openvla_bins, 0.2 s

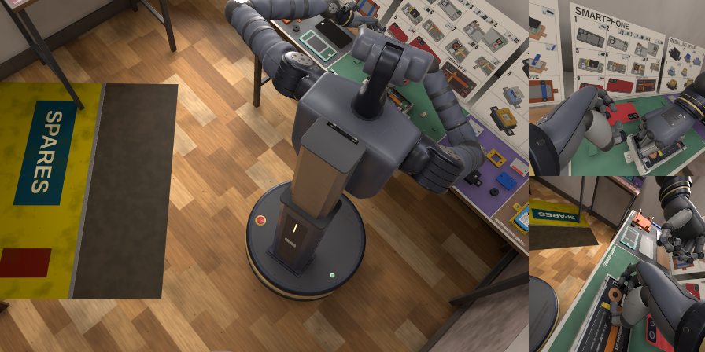R 401 -315 1604, -17 49 85, -66 -70 27, 21, tips 17 22 107, 17 72 108, 6 44 74, -10 40 66, -22 39 58. L 394 -457 1572, 46 83 32, -79 55 -27, 9, tips 18 -30 107, 18 -64 108, 6 -43 74, -10 -40 66, -21 -39 60. Base. Camera 2164, 4 -40 -92

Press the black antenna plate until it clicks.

122 120 131 128 128 128 56 128 128 128 128 128 128 128 128 128 128 128 128 129 128 129 128 128 128 128 128 128 23 128 128 128 128 128 128 128 128 128 128 128 128 128 128 128 128 128 128
